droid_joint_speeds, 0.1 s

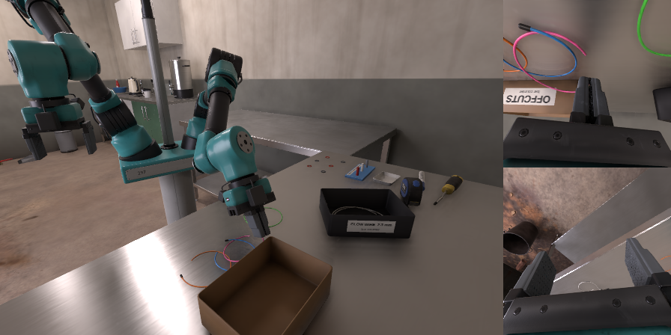R joints -2 21 111 -26 52 31, 551 -328 203, 0 0 -100, 20 98 0, 94. L joints -18 68 69 -60 35 63, 865 11 41, 50 6 -87, -4 100 5, 2. Camera 1243 -208 363, -82 44 -37, 49 87 -4

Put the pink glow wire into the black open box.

[0.00, 0.00, 0.00, 0.00, 0.00, 0.00, 0.00, -0.05, 0.02, -0.22, 0.49, 0.19, -0.40, 1.00]
